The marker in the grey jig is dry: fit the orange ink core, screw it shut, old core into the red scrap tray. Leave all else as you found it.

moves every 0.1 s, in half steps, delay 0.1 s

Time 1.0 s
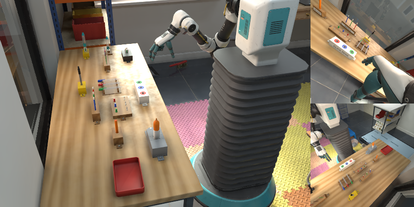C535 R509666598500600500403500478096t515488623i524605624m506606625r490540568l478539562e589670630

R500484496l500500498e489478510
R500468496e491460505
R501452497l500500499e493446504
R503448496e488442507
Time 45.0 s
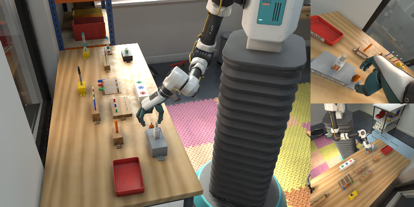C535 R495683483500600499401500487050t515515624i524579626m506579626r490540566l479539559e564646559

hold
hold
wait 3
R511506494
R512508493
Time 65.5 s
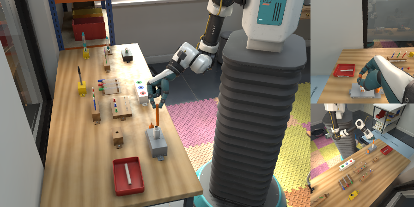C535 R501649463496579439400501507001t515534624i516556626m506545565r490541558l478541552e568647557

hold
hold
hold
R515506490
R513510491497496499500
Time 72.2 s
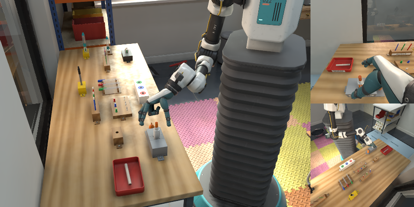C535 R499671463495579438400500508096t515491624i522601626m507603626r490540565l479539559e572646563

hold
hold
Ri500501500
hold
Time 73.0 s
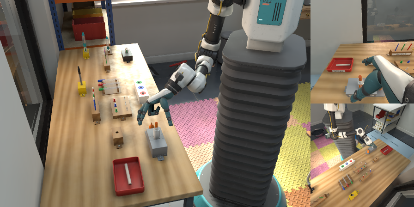C535 R499671463495579438400500508096t515487623i524606624m506607626r490540565l479539559e572646563

R513488511t500515501i500489501m500489499
R513472525503496501500t500517501i500488501m500488499
R512468539514492501500t500515501i500487501m500489500
R509478543526488502500t500512500i500489500m500488500
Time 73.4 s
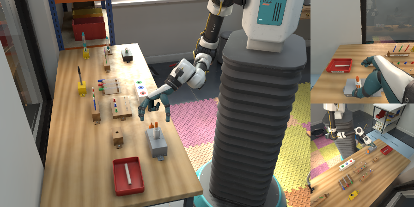C535 R499666468496581441400500506076t515503624i524594625m506595625r490540565l479539559e568643568

R504488541535486502500t500514500i500488500m500487500
R500498534537486501500t500513500i500490500m500488500
R499508528538486503500t500511500i500489500m500488500
R501516522538486503500t500508500i500488500m500488500
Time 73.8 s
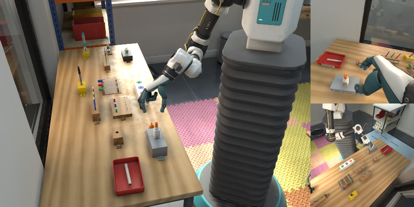C535 R497664478499593462400498498048t515517624i524581626m506581625r490540565l479539559e557639572

R503530514538488503500t500499500i500499500m500499500
R504542507539488504500t500505499i500497499m500498499r500500498l500500498
R504556500538488503500t500499500i500498500m500499500r500500501l501500500
R507564496535488502500t500504499i500494499m500495499r500500499l500500499
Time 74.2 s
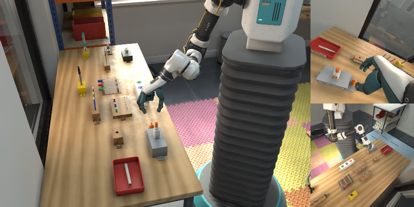C535 R496671482500599487400499490038t515522624i524574625m506575625r491540565l479539558e559643564

R508562494526492502500t500501500i500496500m500497500r500500502l500500501
R511552494514494501500i500499500m500500501r500500501
R510530497t500505500i500499500m500499500r499500499l500500499
R510514497t500500501m500500501r499500500l500500501
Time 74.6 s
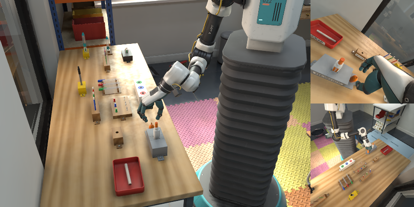C535 R496681483500600500401500487034t515523624i524571625m506573625r490540566l478539559e564646558

Rt500504499i500497499m500497499r500500498l501500499
Rt500498500i500500501m500498500r500500501l501500501
Ri500501501
Rl500500501
hold
R512506493
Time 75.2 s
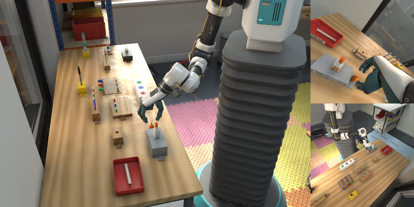C535 R496681482500600500401500487032t515523624i524571626m506571625r490540566l479539559e564646558

hold
hold
hold
R507526496
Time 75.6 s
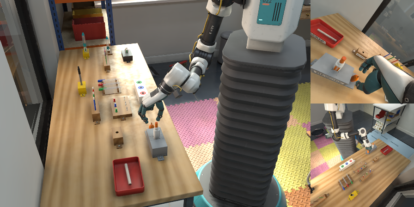C535 R496681482500600500401500487033t515523624i524571626m506571625r490540566l479539560e565646558

R505546497
R506554499
R505546497
R506538499
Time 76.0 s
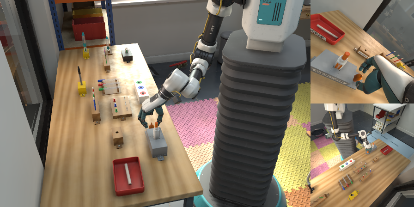C535 R495689482500600500401500487033t515523624i524571626m506571625r490540566l479539560e566646558

R506530499
R508518498
hold
hold
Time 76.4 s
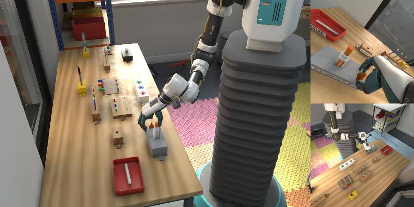C535 R495693482500600500401500487033t515523624i524571626m506571625r490540566l479539560e567646558

Rt500504500i500493499m500496500
hold
Rt500504500m500496500
Rt500503500i500496500m500496500
Rt500503500i500497500m500496500
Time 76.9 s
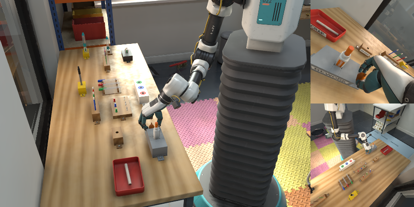C535 R495692482500600500401500487022t515527624i524564625m506566625r490540566l479539560e567646558

Rt500503500i500496500m500496500
Rt500504500i500496500m500495500
Ri500496500
Rt499500500i500501500m501500500
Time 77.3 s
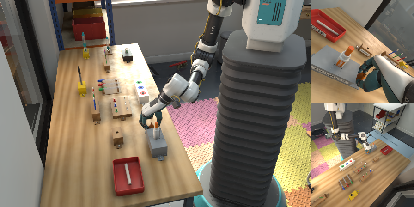C535 R495692482500600500401500487017t515529625i524560625m506562626r490540566l479539560e567646558

Rt500507498i499498499m500498499r500500499l500500499
Rt501514496i499495498m500495497r500500497l500500497
Rt502517494i499492497m499492496l501500497
Rt502515495r500500497
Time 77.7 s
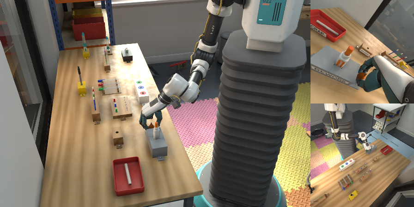C535 R495692482500600500401500487014t515531624i524560625m506562625r490540564l479539557e567646558

Rt501515496i498492498m499492497r500500497l501501498
Rl501501498
Rr500500497l500500498
Ri499492497r500500497l500500498
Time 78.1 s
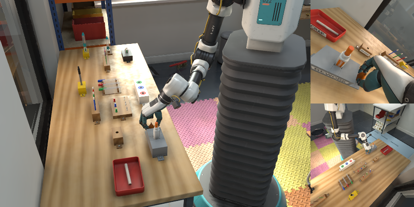C535 R495692482500600500401500487014t515532624i523560625m505561625r490540561l479540555e567646558

hold
R508492498r500501497l500501498
R508470498
R510440497
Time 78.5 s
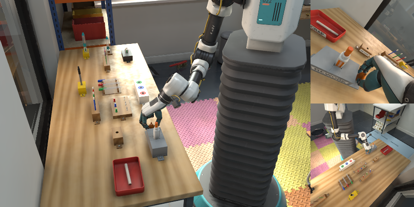C535 R495690482500600500401500487014t515532624i524559625m505561625r490541558l478540552e566646558

R511416494t502515495r500501499l500501499
R511398492500496500500
R514390488500492500500
R517402477501472502500r499501499l500501499
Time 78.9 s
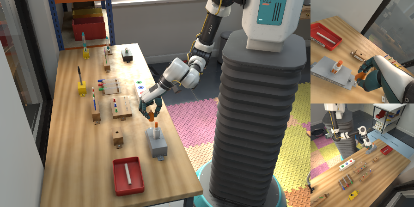C535 R495670482500600499401500486014t515532624i524559625m505561625r490541557l478541552e560645557

R521430462501438502500
R524460451500412500500
R527488448502400499500
R527504449502398499500
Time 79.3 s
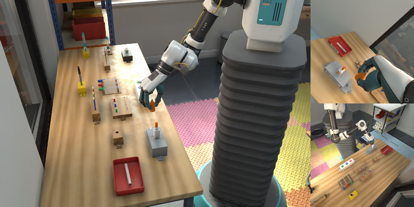C535 R497659475500600500421500439014t515532624i524560625m505561625r489542556l478542551e543636565

R522508452500396500500
R520504453500400500500
R520506456499406498500
R520508460501412497500
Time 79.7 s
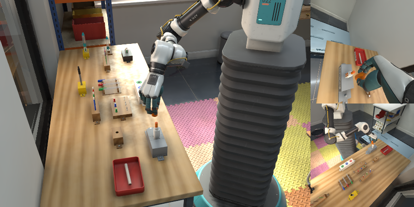C535 R500659466500600500476500403013t515532624i524560625m505561625r489542556l478542551e524619570

R516510474502414499500
R510512485500414500500
R504514495500418500500
R504510500500422500500
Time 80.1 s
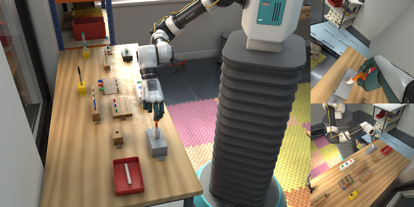C535 R501660462499600500534500406013t515532624i524560625m505561625r489542556l478542551e518616562

R509506500500436500500
R512498498497452499500
R513496500498472501500
hold
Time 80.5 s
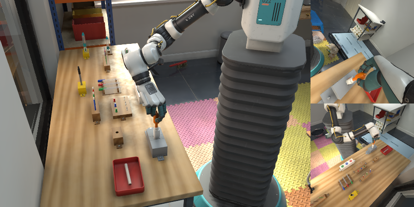C535 R501662462501600500563499423013t515532624i524560625m505561625r489542556l478542551e518619555

hold
hold
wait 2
R508490498
R507488501t500515495i498492497r500501500
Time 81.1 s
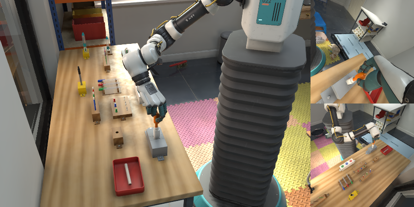C535 R501662462501600500564499423013t515532624i524560625m505561625r489542556l478542551e518619554

hold
hold
hold
R509494500
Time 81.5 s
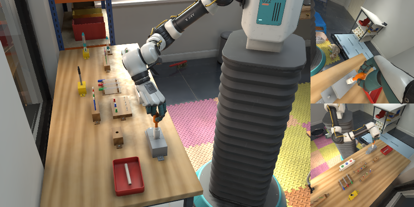C535 R500661462501600500564500423014t514532624i523559625m505561625r490543556l478542551e517618555

R509498500
R508504503
R510506502
R510506502
R511504499497496504500
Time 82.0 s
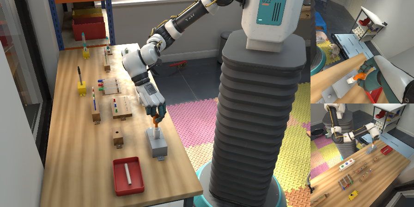C535 R500663463501600500564500423014t514532624i523559625m505561625r490543556l478542551e518619555

R511504499
R510504497
R508504498
R510504497
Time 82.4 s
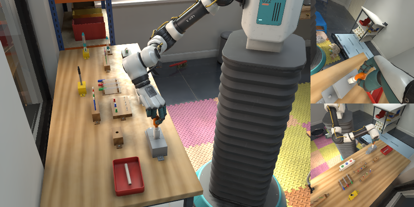C535 R500666463501600500564499423014t514532624i523559625m505561625r490543556l478542551e519621555

R511504499
R511504499
R509504500
R510504497
